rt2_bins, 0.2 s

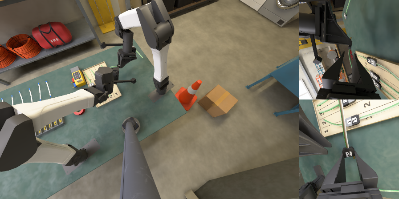R 344 -187 93, -16 41 -90, 95 -19 -25, 31. L 301 -145 115, 81 -46 -37, -13 48 -87, 27. Camera -118 -37 619, 27 -24 -93, -66 -75 0

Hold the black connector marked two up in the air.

0 129 128 128 129 131 121 183 128 128 128 128 128 128 165
